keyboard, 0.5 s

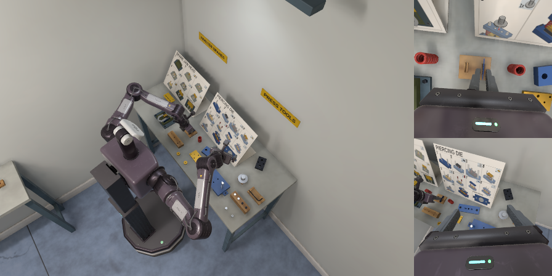R 117 1383 752, 30 73 61, 89 0 -45, 110. L -98 1684 1094, 26 94 20, 61 0 -79, 13. Base. Camera 2591, 1 85 52, 100 -1 0

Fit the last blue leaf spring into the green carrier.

L> d1 f14
